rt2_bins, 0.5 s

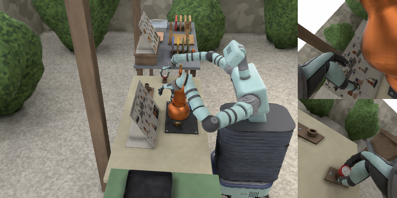R 646 -544 750, 6 20 -98, 96 -27 0, 34, tips 13 15 105, 18 60 105, 3 62 105. L 610 144 1005, 16 -6 -98, -89 42 -17, 61, tips 12 -3 104, 18 -76 105, 3 -76 105. Base. Camera 572 1501 1922, 9 -82 -57, -100 -9 -2

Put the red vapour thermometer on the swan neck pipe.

0 128 128 145 128 128 128 202 128 132 127 128 125 127 128 125 127 128 128 128 128 128 128 60 128 128 128 128 128 128 128 128 128 128 128 128
